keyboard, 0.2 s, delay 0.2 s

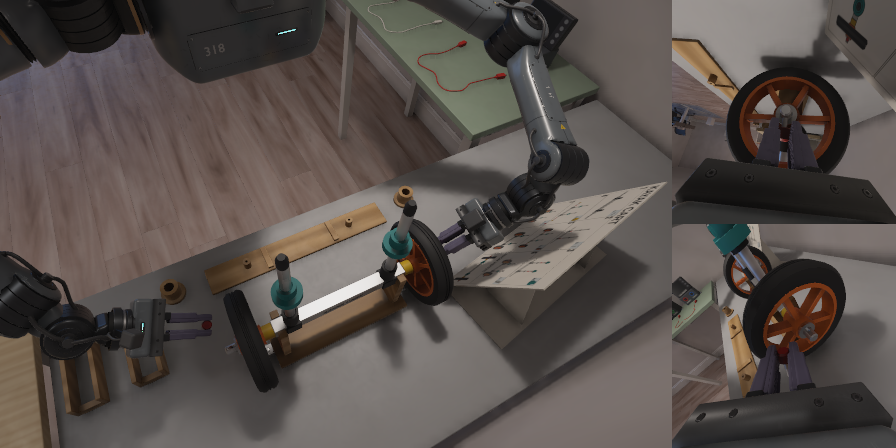R -215 727 232, 84 50 22, 6 32 -95, 16. L 257 737 413, -73 65 -23, 30 0 -95, 16. Base. Camera 885, 4 84 54, 100 -4 0

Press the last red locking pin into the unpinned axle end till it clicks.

R> d11 r11 s8 k3 q2 l6 x16 L> x16
